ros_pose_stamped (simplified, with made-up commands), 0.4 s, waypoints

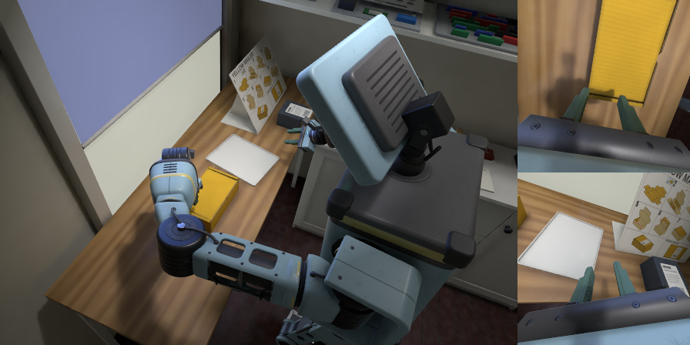R 387 -367 144, 82 -11 -55, 22 -84 50, 34. L 540 78 124, 3 -14 -99, -100 -7 -2, 50. Base. Camera 75 561 987, 28 -61 -74, -86 -50 8
right_pose: {position: {x: 0.3868, y: -0.3667, z: 0.1436}, orientation: {x: 0.854, y: 0.221, z: 0.437, w: 0.179}}
right_gripper: {position: 0.0340}
left_pose: {position: {x: 0.5400, y: 0.0784, z: 0.1237}, orientation: {x: 0.731, y: -0.679, z: 0.059, w: 0.039}}
left_gripper: {position: 0.0499}
base: {forward: 0.0000, left: 0.0000, turn_left: 0.000}

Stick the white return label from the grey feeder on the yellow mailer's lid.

right_pose: {position: {x: 0.3640, y: -0.4977, z: 0.1350}, orientation: {x: 0.786, y: 0.350, z: 0.393, w: 0.324}}
left_pose: {position: {x: 0.5397, y: 0.0776, z: 0.1240}, orientation: {x: 0.731, y: -0.679, z: 0.059, w: 0.037}}
